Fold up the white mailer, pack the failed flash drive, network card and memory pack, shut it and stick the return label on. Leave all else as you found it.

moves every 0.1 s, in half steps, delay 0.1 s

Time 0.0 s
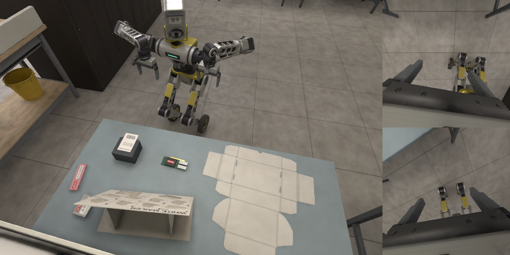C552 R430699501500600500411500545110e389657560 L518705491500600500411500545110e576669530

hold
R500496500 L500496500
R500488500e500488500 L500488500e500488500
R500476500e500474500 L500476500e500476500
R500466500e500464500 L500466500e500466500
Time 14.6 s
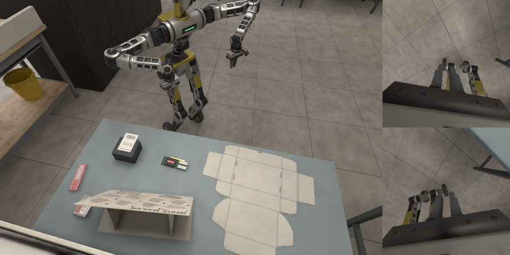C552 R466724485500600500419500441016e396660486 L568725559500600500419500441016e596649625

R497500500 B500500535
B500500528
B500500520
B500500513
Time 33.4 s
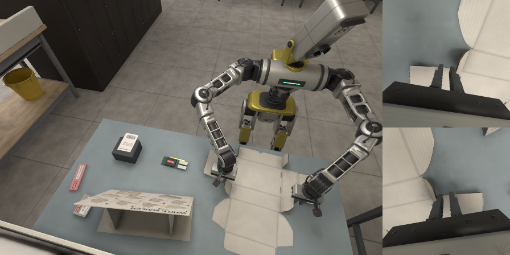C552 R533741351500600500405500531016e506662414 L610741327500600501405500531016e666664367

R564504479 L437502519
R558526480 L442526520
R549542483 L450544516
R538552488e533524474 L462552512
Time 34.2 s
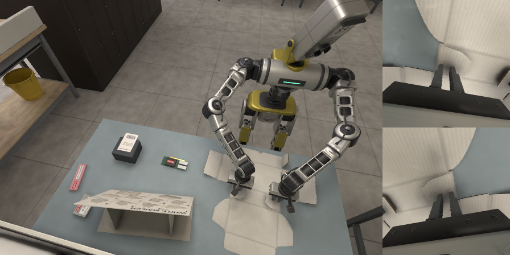C552 R549752346500600500405500531016e518668404 L594752332500600501405500530016e649673370

L500500500
hold
R496498502500500500520 L504496498500500500520
R477486508 L529484491
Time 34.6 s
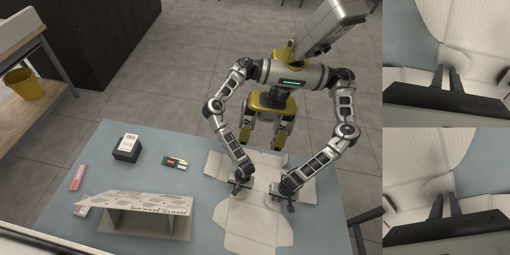C552 R549752346500600500405500531021e518668404 L594752332500600501405500531016e649673370

R458476514 L557468482
R447470516 L571460477
R444470519 L570456478
R443468518 L554438487500500500500
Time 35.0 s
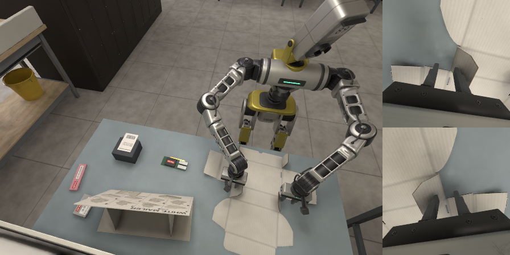C552 R540747349500600500405500531036e512666409 L606745328500600500405500530036e660668368

R448466517 L535426503497500500500
R469460510 L517444532486500502500
R492458501 L506472556475500507500
R503458495502500501500 L504484570471500509500e556454511
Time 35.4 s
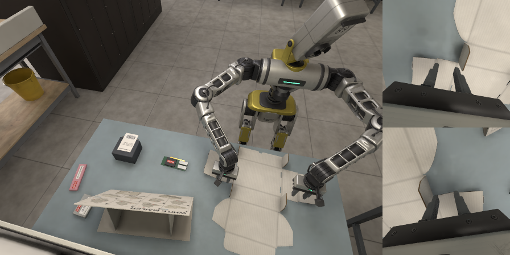C552 R531739352500600500405500531036e505661415 L613732331498600492405501531036e673658367

R514464490508500499500 L503492581469500510500
R524468487516500494500 L502498593465500512500
R532480483526500491500 L505498602461500514500
R536494481533500492500 L506498608458500514500
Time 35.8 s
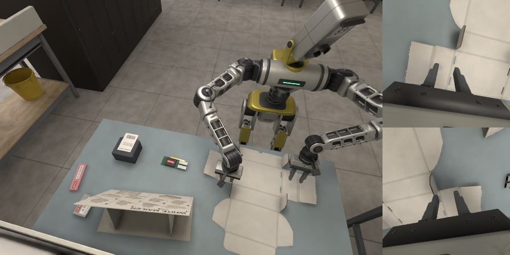C552 R535730349504599511405500531036e511660409 L614730353489592462405501530036e685648370

R536506481534500490500 L504496608455500515500
R532512483529500491500 L502496607455500515500
R519524491516500494500 L501510582468500514500
R505534496 L499532546481500509500
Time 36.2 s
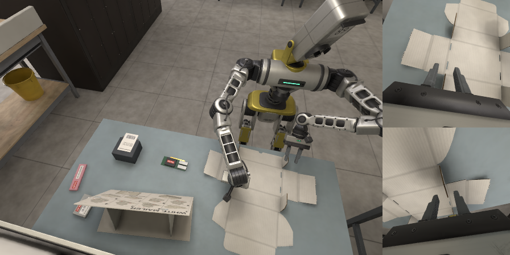C552 R542732346510594531405500530036e525665400 L615730373480576438405500531036e678653368

R498540499 L499548519
R498538499500500500500 L499550504
R500526500 L500534500
hold
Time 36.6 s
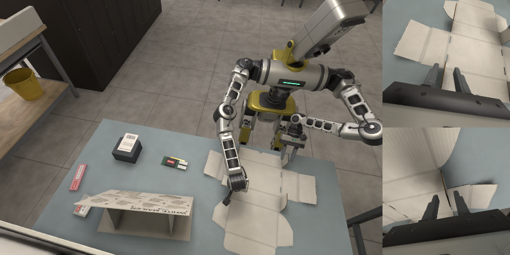C552 R542740346511594532405500530036e530670398 L615740377479572434405500530036e670664367

R498500499
hold
R500500500500500500464 L501500498500500500464
R500500500
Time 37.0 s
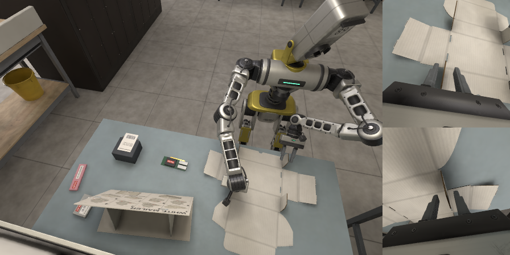C552 R542741346510594532405500530036e530671398 L615740377479572434405500530036e670665367

hold
hold
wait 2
R500500500496502502506 L501502496507500497506
R500502500492502504500 L499502492515500493500
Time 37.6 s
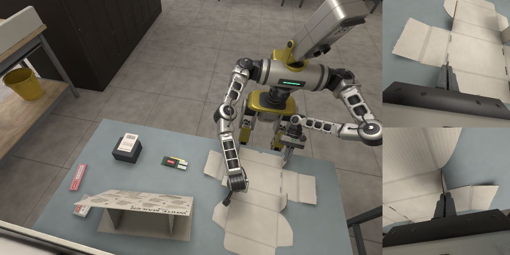C552 R542741346511594532405500530002e530671398 L615740377479572434405500531002e670665367

R500500503487500508500 L496502485528500488500
R503498507481500509506e451468524 L495502479539500486506
R505496511476500513500 L494504474549498483500
R508496513474500516500 L494504471554498482506
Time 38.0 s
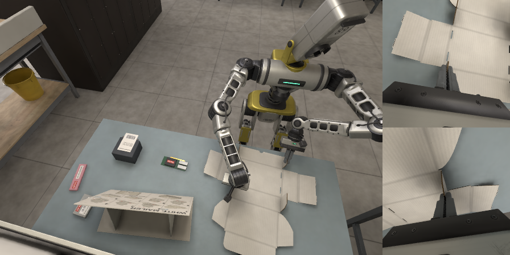C552 R543740347505598520405498531002e520664403 L614740374485587454405501531003e677655368

R510496514473502517500 L493508468556498484500e512486504
R510496517474502516500 L490510469557498482500e498506499
R510498517474502516500 L490514469557496482500e479528495
R511498515474502516500 L488520472553496484500
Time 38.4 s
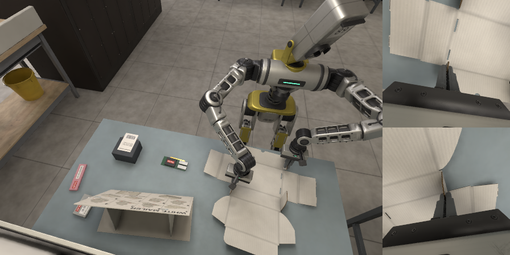C552 R544739350491600499407492535002e513658408 L613741367499600495405501531003e677655368

R514500515474502516500 L490526476537498490500
R514502515474502516500 L491532479518500496500
R513504517474502516500 L492536480506500499506
R513504517475502514500 L493538483
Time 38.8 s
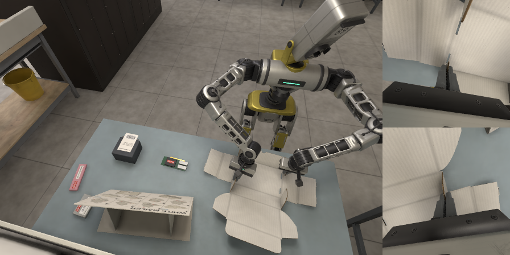C552 R546739353477595478409487540002e512655409 L611745362507598520405500531004e671662367

R513506517475504514500 L493536485
R513508517473506513500 L493532490
R513512517476506513500 L495530494
R514516518479506509500e520512482 L496526495
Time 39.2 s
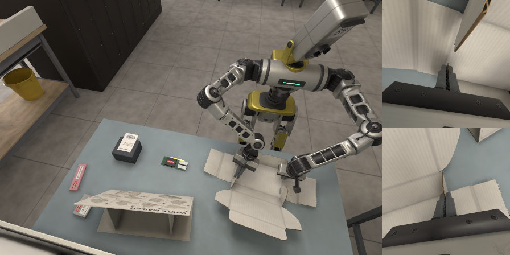C552 R548739356465585460413486546002e514656408 L610750358507598520405500531004e668666367

R513520519489508502500 L497520498
R512524521497508493500
R512530521500504490506
R511534523501504488506
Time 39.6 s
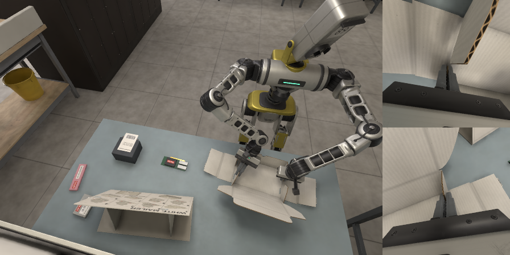C552 R550741359460579453416488552003e516657406 L610752358506598520405500531003e668667367

R508538520500504486506
R506540516500500486500
R503536512499500487500
R501532508500500490506
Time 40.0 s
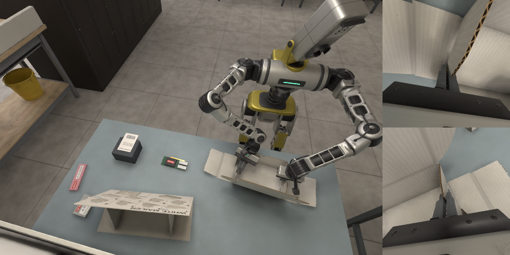C552 R552745364465580452416496555004e514661407 L610752358506598520405500531003e668667367

R500530503
R500530497
R499528494
R499526494
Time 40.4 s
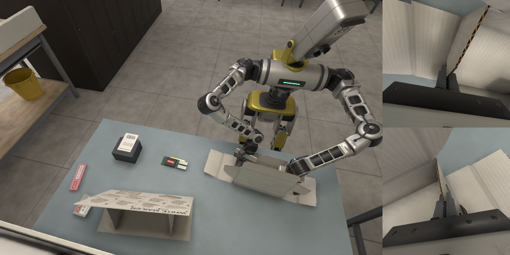C552 R553750366467581452416499555003e513664408 L610752358506598520405500531003e668667367

R497526493497500498506
hold
R496522495496500499500
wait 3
L499506502500500500540
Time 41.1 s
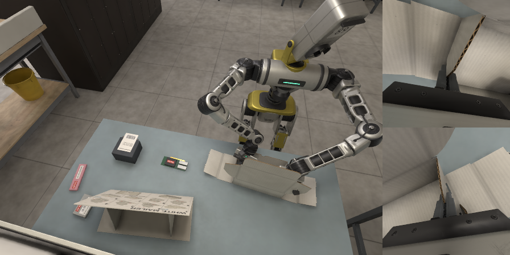C552 R553751366468583453416498554003e513664408 L610752358506598520405500531003e668667367

L499506502500500500540
L497504500498500499540
L498500499498500499527
L498500499500500500500
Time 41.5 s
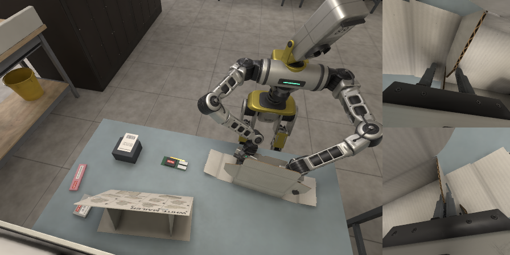C552 R553751366468583453416498554003e513664408 L609753358506598519405500531062e667668367

L500502497
L502482494497500500500
L505448489490502503500
L514418483481502506500
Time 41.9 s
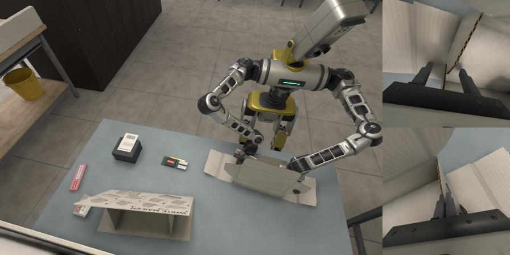C552 R553751366468583454416498554003e513664408 L610749358506598517405500531066e668666367

L527406475473502510500
L553426464477502508500e576436515
L583464456488502503500
L603492453
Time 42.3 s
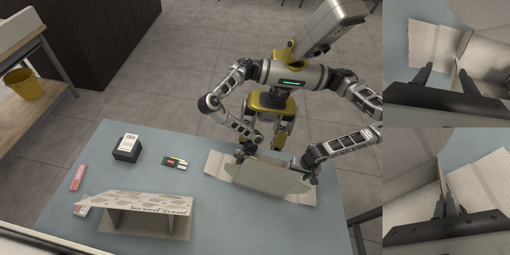C552 R553751366469583454416499554003e513664408 L619732352500600500405500532066e682652369

L608502452
L608506452
L607512454
L595534460e545512523
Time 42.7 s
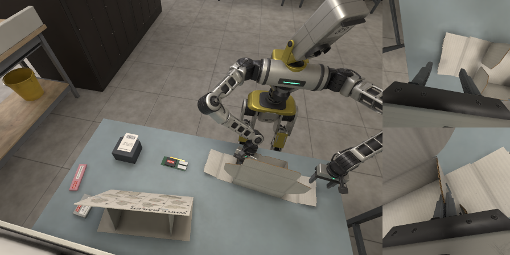C552 R553751366469583454416499554003e513664408 L643732341499600500406500533066e700652374

L577564469e528526513
L550582479e507536500
Re499516502 L519588491e490540493
L492570501e482536487
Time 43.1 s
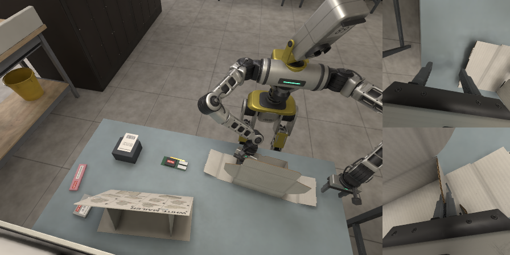C552 R553751366469583454416498554003e513664408 L658747336500600500406500533066e707658377

L474536506e479516488
L468504507
L473478507
L469468510
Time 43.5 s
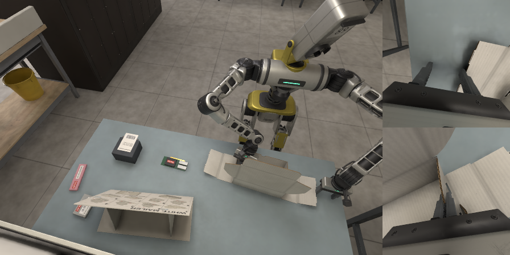C552 R553751366469583454416498554003e513664408 L654751337501600499405501533064e703661375

L459470513
L450476516
L440486519
R497522493494500498506 L438498522
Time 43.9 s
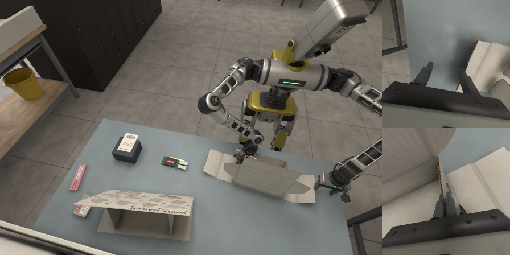C552 R552751366468583454416498555004e513664408 L647744339500600499405501533062e701658374

R500522493494500498506 L439506523
R499520494494498498506 L452496515
L465482512
L465468512
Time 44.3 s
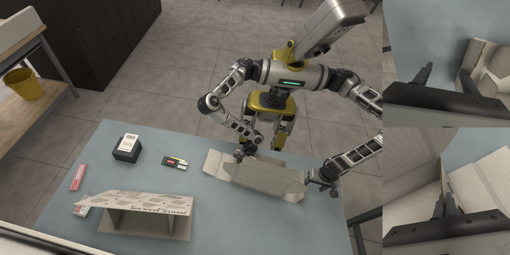C552 R553751366468583454417499555005e513664408 L637742343499600500406499533065e696658372

L455458515
L444460516e463474490
L437468519
L432478516493500503500
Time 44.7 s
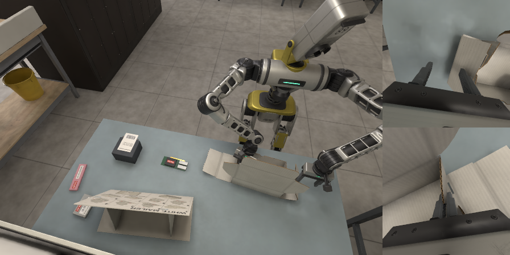C552 R553751366468583454416499555005e513664408 L627734346500600500406500533065e691653371

L430486509484500506500
L432496503474498509500
L438510500470498511500
L450526498469500512500
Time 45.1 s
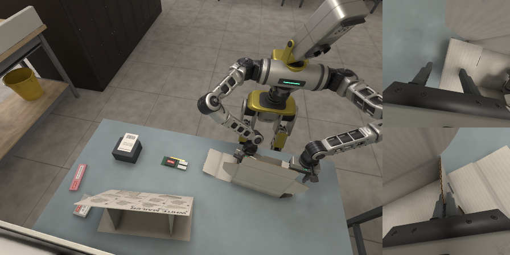C552 R553751366468583454416499555005e513664408 L612732349496599485405501532066e681650369

L464542499467500511500
L478550499467500511500
L495558494467498508500
L508558489475498504500e483532496
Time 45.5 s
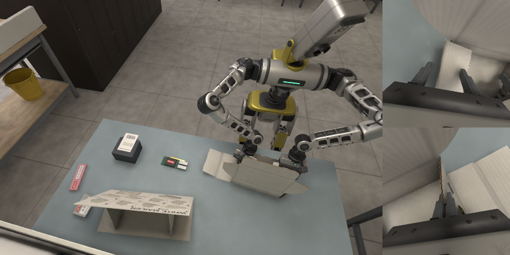C552 R553751366469583454416499555004e513664408 L604737350484591461406498534067e676652368

Le490518497
R499518494497500500506 L517544490500496490500
L517544490
hold
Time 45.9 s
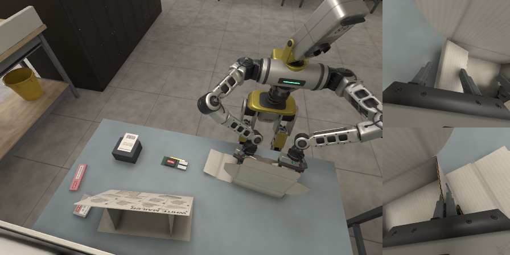C552 R552751366468582453416499555003e513665408 L603738350478586454406494534066e677655368

hold
hold
L520524490515496479500
L521504491529496474500
L523478492533496474500
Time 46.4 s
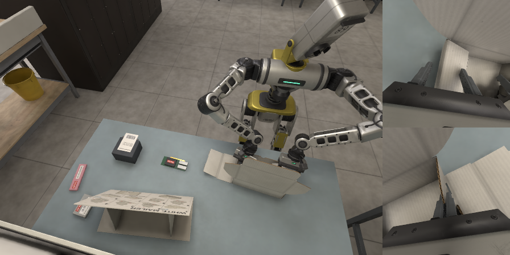C552 R553751366468582453416499555003e513665408 L604738350482590461406496534067e676652368

L515456496530498482500
L507468500519500491500
L503490500
hold
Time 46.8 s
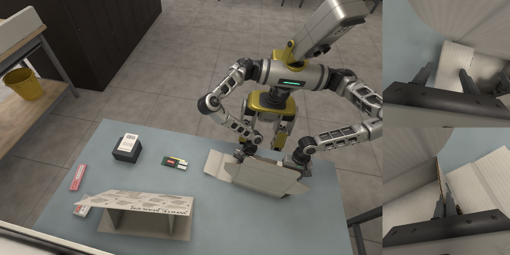C552 R553751366468583453416499555003e513665408 L607732349491597477405499533066e676648369

L500502497
hold
hold
L498504496
L499506494
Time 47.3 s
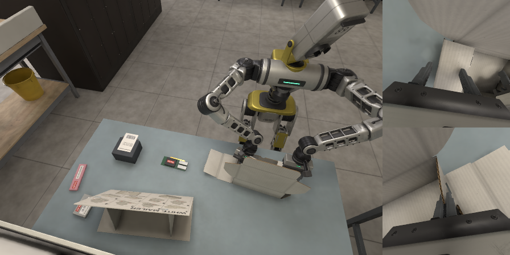C552 R553751366468583453416499555003e513665408 L607732349492597477405500532066e676648369

hold
hold
hold
L496516499494500501500
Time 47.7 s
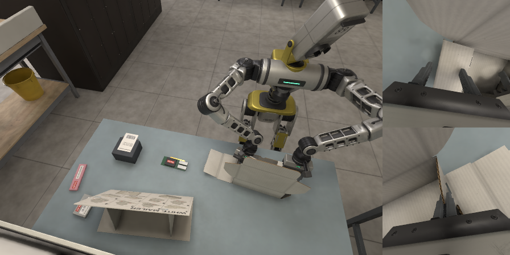C552 R553751366468583453416499555003e513665408 L607732349492597477405500533066e676648368

L491526499490500503500
L493518500493500503500
hold
hold
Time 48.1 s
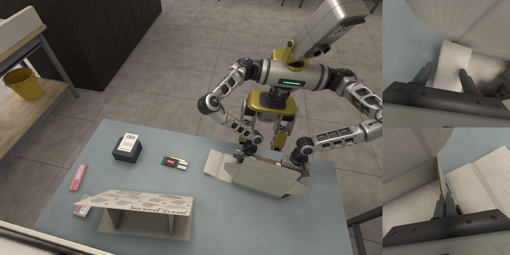C552 R553751366468583453416499555003e513665408 L606735349490596473405500532066e675650368

hold
L498504499500500500477
hold
hold
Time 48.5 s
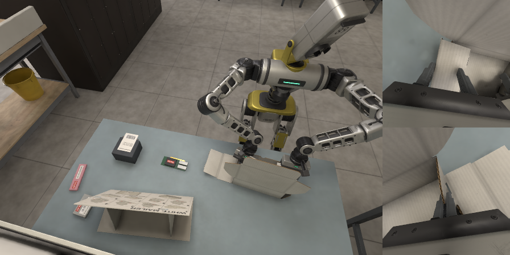C552 R553751366468583453416499555003e513665408 L606735349490596472405499532043e675650368

hold
L498504499
L489504502497500500500
L480508503492500501500
L484518501488500503500
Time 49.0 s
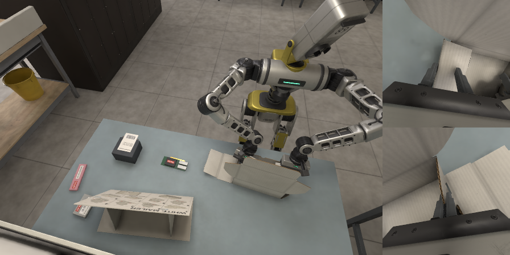C552 R553751366468583453416499555003e513665408 L605735349490595471405500532043e674650368

L492532497484500506500
L497548493483500507500
L499540494480500508500
L500524497487500505500
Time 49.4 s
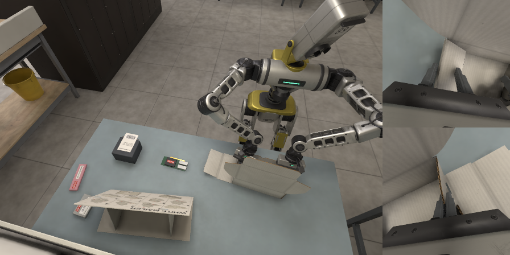C552 R553751366468583453416499555003e513665408 L603740350487591460405500532043e671653367

hold
hold
L500502497500500500500
hold
hold
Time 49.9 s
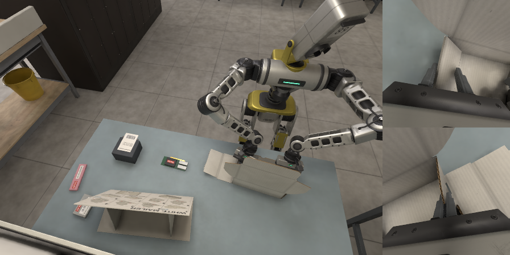C552 R553751366468583453416499555003e513665408 L603743349484587454405500532043e671655367

L513526502500500500523
L527544504
L521534505
L508512503
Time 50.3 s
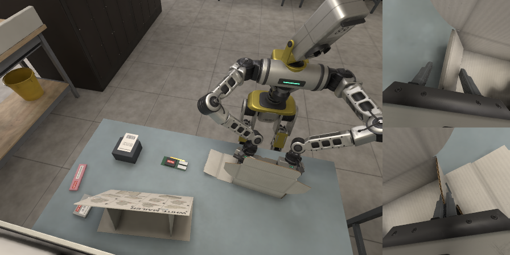C552 R553751366469583453416499555003e513665408 L606748350484587454405500532066e673658367

hold
L501502498
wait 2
R498516496497500500511 L500502497501500498460
L500502497500500500460
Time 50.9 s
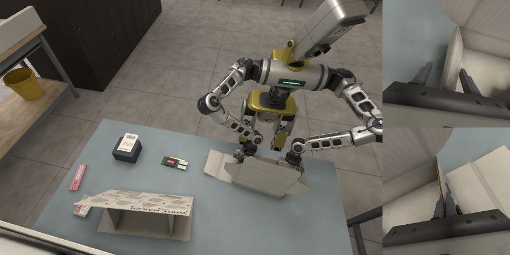C552 R553751366469583453416499555003e513665408 L607749350484587454405500532066e674659367

L500502497500500500460
L502500497498500499472
L503500495
R497514498494500501500 L498500499500500500500
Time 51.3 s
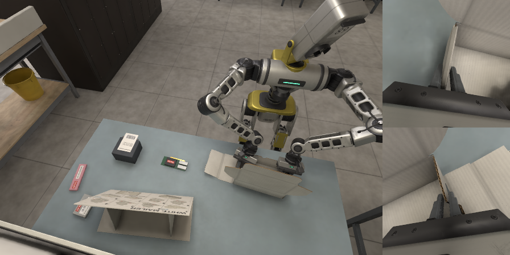C552 R553752365469583454416499554014e513665408 L607749350484587454405500532015e674659367

R499500502
R503478510497502500500 L496502499
R508448516503500500500 L498506499500500500496
R509426521512494494500 L500510500
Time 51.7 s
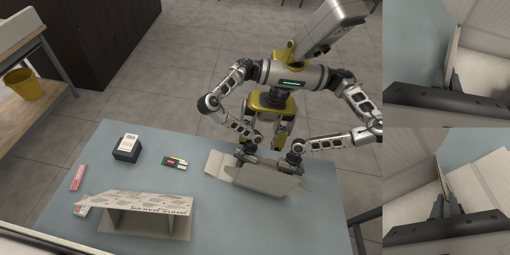C552 R553750366469583453416500555014e513664408 L607749350484588454406500533012e674659367

R497420528524488487500 L502518501
R477420533536482481500 L502528501
R448440534537482480500 L500536503
R421472532529486484500 L499540502
